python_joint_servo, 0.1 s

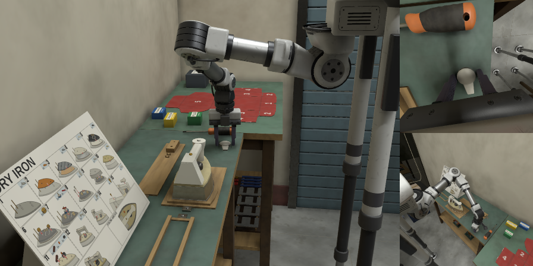R joints -14 105 118 122 91 59 -22, 547 -249 813, 0 0 -100, -99 -14 0, 48. Torso joints 667. Base. Camera 361 1179 1399, 18 -92 -36, -98 -18 -3
arm.servo_j([-0.250, 1.834, 2.057, 2.129, 1.590, 1.023, -0.392])
arm.gripper.move(0.048)
torso.move(0.667)
base.move(0.000, 0.000, 0.000)

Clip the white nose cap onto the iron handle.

arm.gripper.move(0.027)
